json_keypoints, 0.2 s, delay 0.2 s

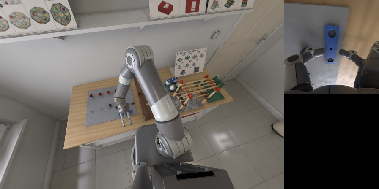R 383 288 27, -2 -1 -100, -99 -17 2, 42, tips 0 -33 158, 30 123 159, 0 32 160, -30 125 157. Base. Head -5 57. Camera 10 152 923, 54 -4 -84, -8 -100 0
{"arm": {"points": [386.3, 288.5, 146.9, 414.0, 292.9, 26.2, 353.0, 282.5, 27.7], "thumb": [0.0, -33.3, 158.0], "index": [30.3, 122.6, 158.9], "middle": [0.0, 31.9, 160.4], "ring": [-30.3, 124.6, 156.9]}, "base": [0.0, 0.0, 0.000], "head": [-0.081, 0.997]}

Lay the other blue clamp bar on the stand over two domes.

{"arm": {"points": [385.8, 288.0, 132.0, 413.9, 292.6, 11.4, 352.8, 282.2, 12.7], "thumb": [0.0, -33.4, 158.1], "index": [30.3, 125.2, 156.4], "middle": [0.0, 32.0, 160.3], "ring": [-30.3, 124.7, 156.8]}, "head": [-0.080, 0.997]}
